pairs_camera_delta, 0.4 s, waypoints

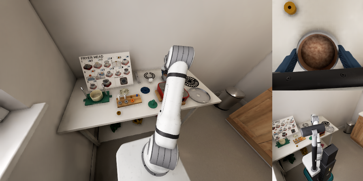R 317 -156 929, 22 43 88, 81 42 -41, 84. Base. Head -14 46. Camera 608, 0 -70 -72

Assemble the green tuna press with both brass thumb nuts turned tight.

position x=-1 y=-9 z=-9 rotation rx=-0.1 ry=-1.0 rz=-0.4 grip=-10 | base forward=+0 left=+0 turn_left=+0.0
